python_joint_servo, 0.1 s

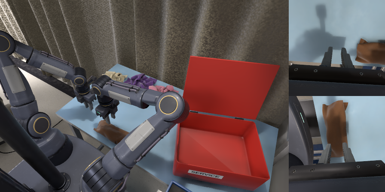R joints 10 48 73 117 -55 81 0, 306 -13 139, 0 -1 -100, 100 1 0, 28. L joints 14 17 28 128 -38 49 42, 335 179 82, 0 0 -100, 0 -100 0, 22. Torso joints 515. Base. Camera -66 -451 868, 59 38 -72, 54 -84 0
right.servo_j([0.168, 0.831, 1.272, 2.037, -0.953, 1.407, 0.002])
right.gripper.move(0.028)
left.servo_j([0.247, 0.302, 0.495, 2.226, -0.664, 0.851, 0.735])
left.gripper.move(0.022)
torso.move(0.515)
base.move(0.000, 0.000, 0.000)

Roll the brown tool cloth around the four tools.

right.servo_j([0.168, 0.833, 1.270, 2.039, -0.955, 1.405, 0.002])
